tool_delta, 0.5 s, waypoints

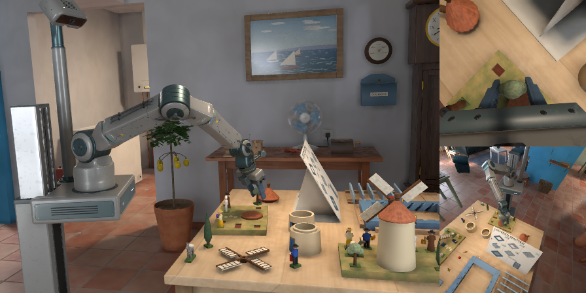R 138 451 1647, 31 91 29, 65 1 -76, 45. Base. Camera 1347, -1 15 99, 100 4 0

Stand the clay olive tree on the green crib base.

R420591455468500570490
